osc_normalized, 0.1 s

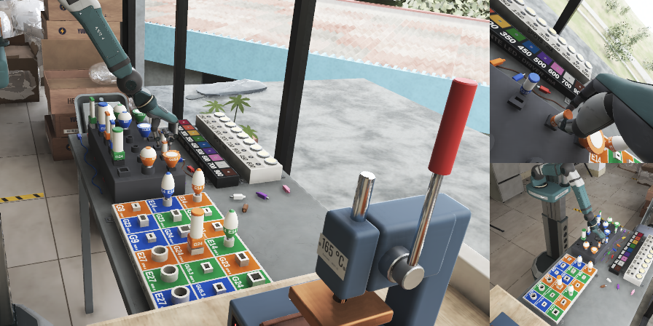R 124 641 141, 0 0 -100, 12 99 0, 7, tips 15 31 124, 15 63 125, 6 43 74. Base. Camera 1548 176 787, -80 43 -42, 43 90 10

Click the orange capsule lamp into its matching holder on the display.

[0.000, 0.000, 0.000, 0.000, 0.000, 0.000, 1.00, 0.003, 0.024, -0.010, 0.005, -0.023, -0.010, 0.000, 0.000, -0.006, 0.000, 0.000, 0.000]
